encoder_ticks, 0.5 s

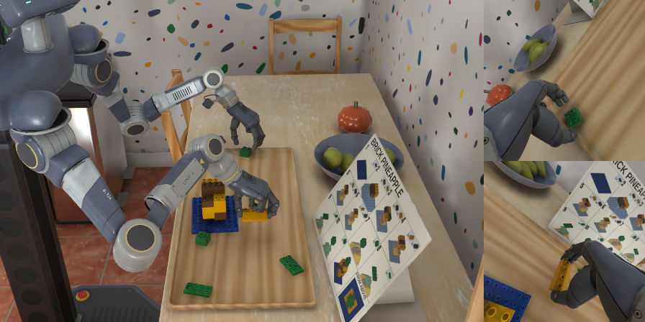R joints 33 59 -80 98 29 -82 56, 535 -94 826, 0 0 -100, 100 1 0, 57, tips 15 12 125, 24 84 125, 6 84 125, -10 40 58, -21 40 53. L joints 61 37 -49 90 47 -80 -28, 517 321 790, 0 0 -100, -91 42 0, 51, tips 15 -14 124, 24 -79 125, 6 -79 125, -10 -40 66, -21 -39 60. Torso joints 493. Base. Camera 512 -1270 1734, 0 84 -54, 100 -1 -2
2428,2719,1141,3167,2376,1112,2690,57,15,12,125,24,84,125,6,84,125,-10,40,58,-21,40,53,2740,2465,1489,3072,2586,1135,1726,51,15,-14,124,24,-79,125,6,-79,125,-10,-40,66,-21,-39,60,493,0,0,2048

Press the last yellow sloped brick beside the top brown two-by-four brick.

2325,2739,1161,3344,2381,900,2829,43,18,54,112,22,60,121,5,62,119,-11,41,57,-22,42,51,2740,2465,1489,3071,2586,1135,1726,50,15,-13,124,24,-80,125,6,-79,125,-10,-40,67,-21,-39,60,494,0,0,2048
